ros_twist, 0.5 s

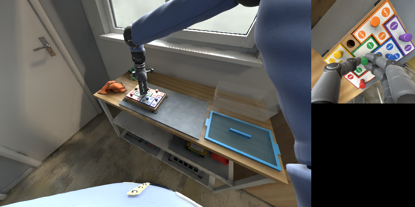R 682 256 74, -2 -1 -100, -85 -52 3, 7, tips 0 -15 176, 15 15 178, -15 14 178. Camera 135 19 544, 68 17 -71, 25 -97 0

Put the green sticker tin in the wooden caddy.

twist: {linear: {x: -0.001, y: -0.001, z: 0.011}, angular: {x: 0.00, y: 0.00, z: 0.00}}
gripper: {position: 0.012}
thumb: {thumb_x: 0.000, thumb_y: -0.027, thumb_z: 0.009}
index: {index_x: 0.000, index_y: 0.023, index_z: 0.006}
middle: {middle_x: 0.000, middle_y: 0.022, middle_z: 0.007}
